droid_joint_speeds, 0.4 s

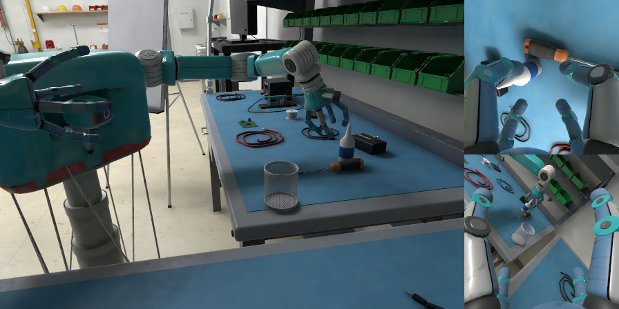R joints 32 40 1 134 -87 58 -96, 382 -123 314, 29 95 -7, 95 -29 -5, 126, tips 0 -73 123, 72 0 123, 0 72 123, -72 0 123. L joints 67 63 -50 82 -122 91 -51, 597 447 139, 34 31 -89, 24 -94 -24, 57, tips 0 36 123, 35 0 123, 0 -35 123, -35 0 123. Torso joints 448. Camera 874 -383 411, -56 73 -39, 80 59 -4

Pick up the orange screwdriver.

[0.00, 0.00, 0.00, 0.00, 0.00, 0.00, 0.00, 0.00, 0.000, 0.000, 0.000, 0.000, 0.000, 0.000, 0.000, 0.000, 0.000, 0.000, 0.000, 0.000, -0.09, -0.21, -0.14, -0.34, -0.11, -0.19, -0.05, 0.54, 0.000, 0.000, 0.000, 0.000, 0.000, 0.000, 0.000, 0.000, 0.000, 0.000, 0.000, 0.000, 0.000]
